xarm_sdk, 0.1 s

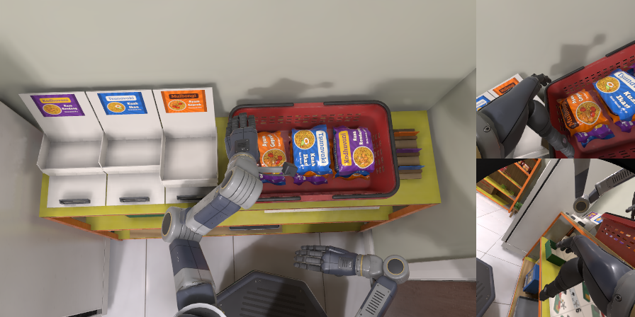R 287 -48 728, -3 50 -87, -6 86 50, 96, tips 15 -12 123, 21 106 124, 4 106 125, -13 107 122, -28 104 102. L 520 191 1011, 15 -13 -98, -94 -33 -10, 96, tips 15 31 112, 21 -123 113, 4 -124 113, -13 -125 109, -29 -119 90. Base. Camera 207 163 2061, 26 5 -96, 21 -98 0
right.set_servo_cartesian([287.4, -48.2, 727.8, 150.1, 0.4, -176.0])
right.set_gripper_position(850)
right.move_thumb(14.9, -12.1, 123.1)
right.move_index(21.1, 105.7, 124.2)
right.move_middle(4.0, 106.3, 125.3)
right.move_ring(-12.5, 106.7, 121.6)
right.move_little(-28.2, 104.4, 102.2)
left.set_servo_cartesian([520.2, 190.6, 1010.5, -174.0, -9.6, -71.9])
left.set_gripper_position(850)
left.move_thumb(15.1, 30.7, 112.4)
left.move_index(21.0, -123.4, 112.7)
left.move_middle(4.2, -124.4, 113.4)
left.move_ring(-12.6, -125.0, 109.4)
left.move_little(-28.8, -119.2, 90.2)
base.move(0.0, 0.0, 0.0)

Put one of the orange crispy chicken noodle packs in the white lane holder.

right.set_servo_cartesian([287.5, -48.3, 727.6, 150.1, 0.4, -176.0])
right.move_thumb(14.9, -12.0, 123.1)
right.move_index(21.1, 105.6, 124.3)
right.move_ring(-12.6, 106.7, 121.6)
left.set_servo_cartesian([529.7, 175.7, 991.8, -177.1, -9.3, -71.4])
left.move_thumb(15.1, 31.7, 111.4)
left.move_index(21.1, -123.5, 112.7)
left.move_middle(4.0, -124.8, 114.2)
left.move_ring(-12.7, -124.8, 109.4)
left.move_little(-29.0, -120.3, 88.9)
base.move(0.0, 0.1, 0.0)
